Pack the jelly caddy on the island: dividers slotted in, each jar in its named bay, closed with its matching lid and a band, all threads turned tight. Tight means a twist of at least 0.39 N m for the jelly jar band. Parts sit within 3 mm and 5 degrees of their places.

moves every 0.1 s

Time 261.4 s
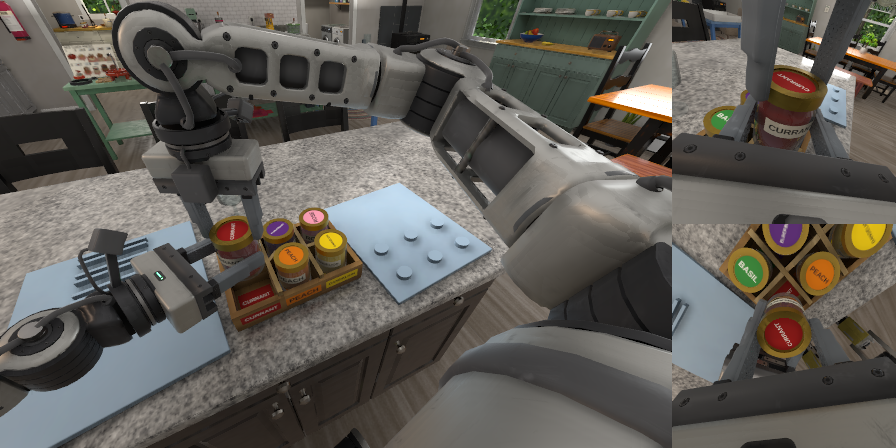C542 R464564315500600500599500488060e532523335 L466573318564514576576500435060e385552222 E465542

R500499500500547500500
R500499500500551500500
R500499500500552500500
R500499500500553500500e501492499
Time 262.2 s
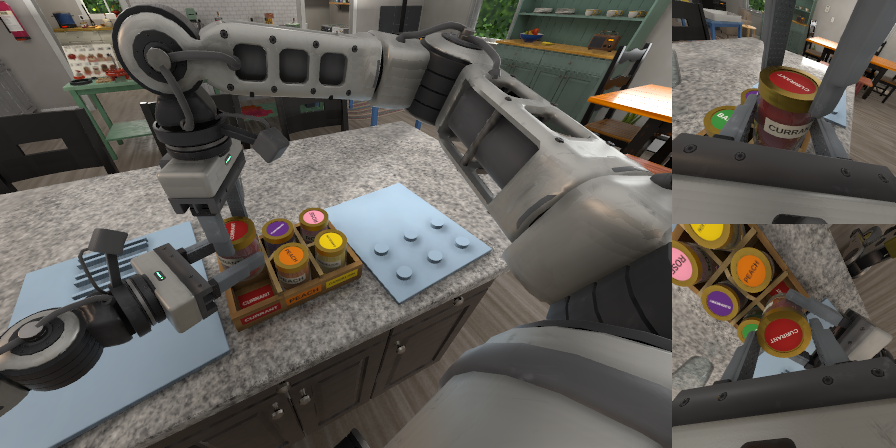C542 R464564315500600500501500400060e532520334 L466573318564514576576500435060e385552222 E465542

R499499500500552500500
R500499500500553500500 L501500499500500500500
R500499500500552500500e503492499
R500499500500551501500
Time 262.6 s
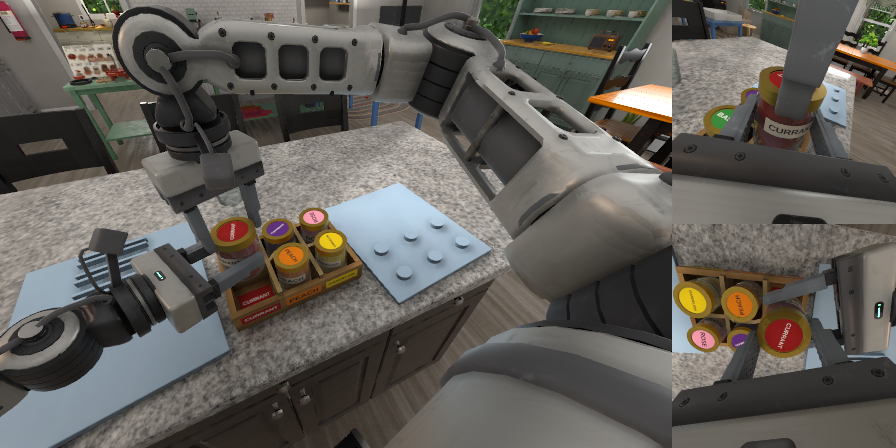C542 R464565315500600500424500435060e533517334 L466573318564514576577500436060e385552222 E465542

R500498500501544501500
R500498500500533500500
R499498500500524500500 L500500500
R499499500500518500500
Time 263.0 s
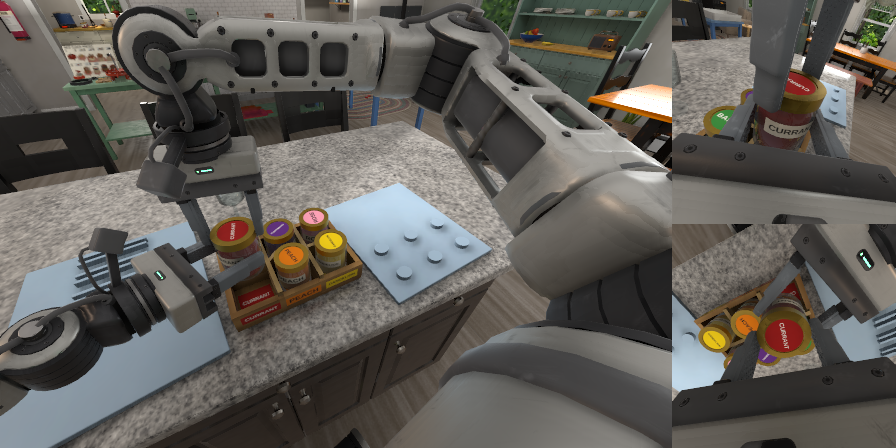C542 R464565315500600500404500473060e533516334 L466573318564514576576500436060e385552222 E465542

R499499500500515501500
R500498500500513501500
R500498501500511500500
hold
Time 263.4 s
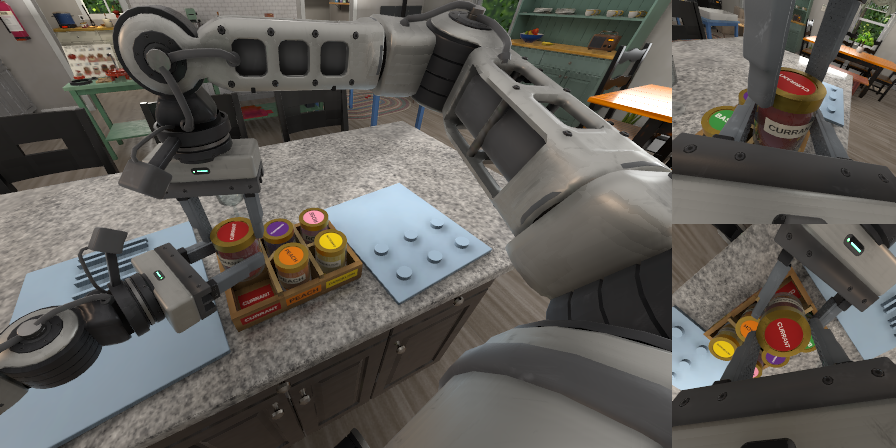C542 R464565315500600500401500490060e533515334 L466573317566514574575500434060e385553222 E465542

hold
hold
R499499500500505501500
R499499500500508501500
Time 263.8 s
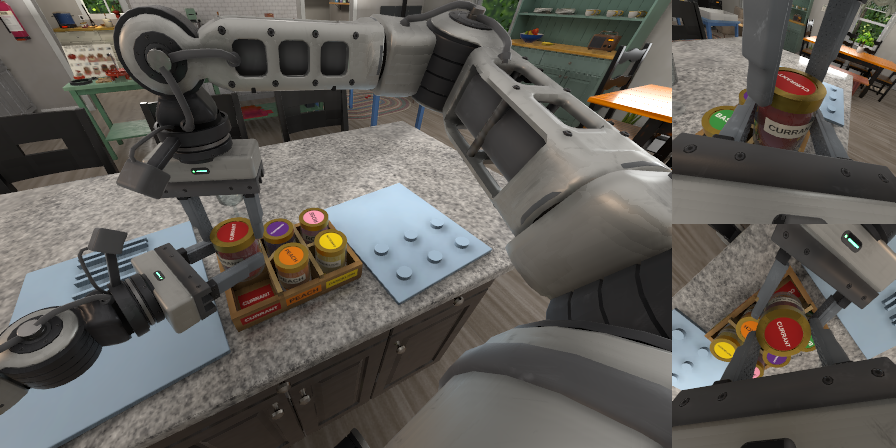C542 R464565315500600500400500494060e533515334 L466573317565514574575500434060e385553222 E465542

R500498499500509500500
R500498499500508500500
R499499499500505500500
R499499500
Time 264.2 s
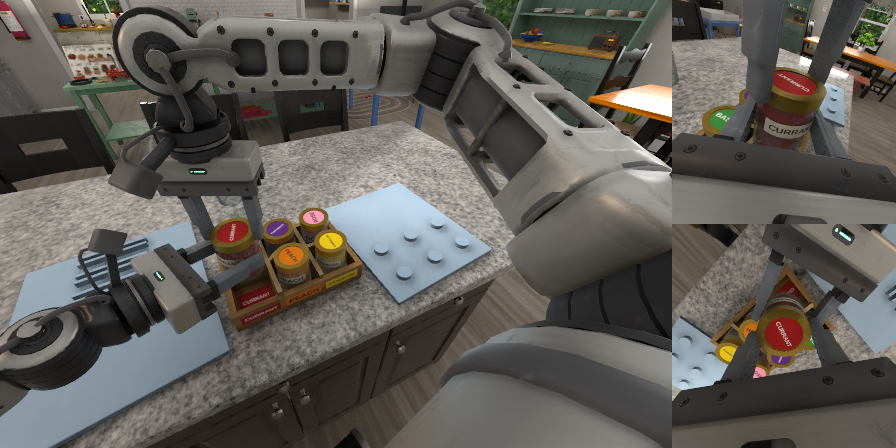C542 R464565315500600500400500501059e533515333 L466573317565514575575500434060e385553222 E465542

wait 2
L500499501500498500490
hold
R500498500500504501500
R500499500500507501500
R499499500500510500500
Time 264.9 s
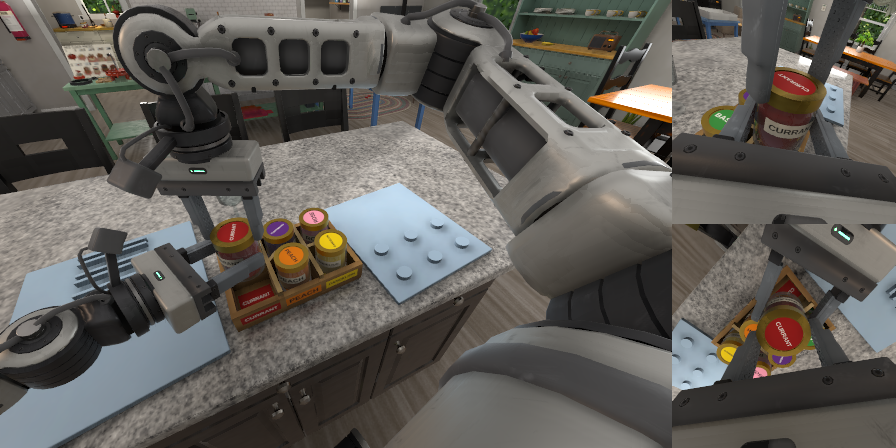C542 R464565315500600500400500502059e533515333 L466573317566514574575500434060e385553222 E465542

R499499500500512500500
R499499500500511501500
hold
R499499500
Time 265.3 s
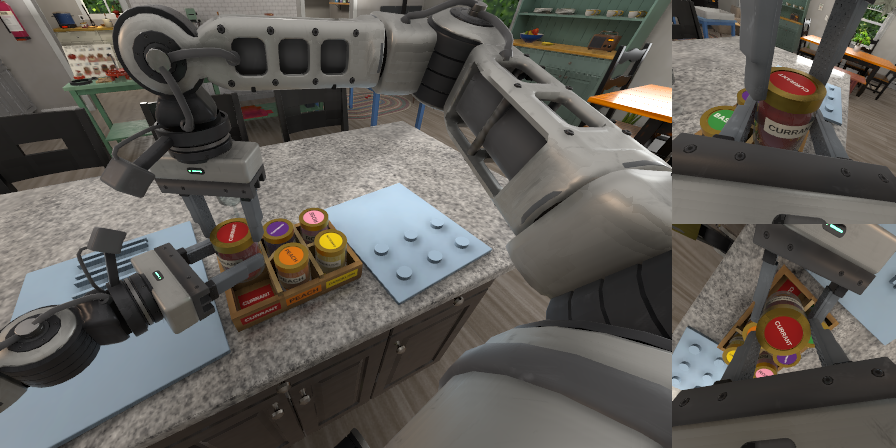C542 R464565315500600500401500511059e533515333 L466573317567514573574500432060e385553221 E465542

hold
hold
L499500503500495500517
hold
hold
